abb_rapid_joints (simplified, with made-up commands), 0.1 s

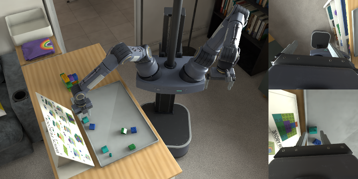R joints 3 47 -59 81 30 57 83, 441 -519 53, 0 0 -100, -61 80 0, 48. L joints -13 5 1 94 -20 87 17, 387 219 310, 0 0 -100, 0 -100 0, 110. Torso joints 543. Base. Camera 1352 -136 1348, -66 -6 -75, -7 100 -1
T_ROB_R: MoveAbsJ [2.8,47.1,-59.3,80.5,30.5,57.3,82.8], v10, fine, tool0;
T_ROB_R: g_MoveTo 48.4;
T_ROB_L: MoveAbsJ [-13.4,4.8,1.5,94.3,-19.5,86.5,17.1], v10, fine, tool0;
T_ROB_L: g_MoveTo 110.0;
Set_torso [542.6];
Set_base [0.0,0.0,0.0];

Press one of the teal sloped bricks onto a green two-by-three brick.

T_ROB_R: MoveAbsJ [4.0,48.7,-58.1,80.6,31.4,55.6,82.3], v100, fine, tool0;
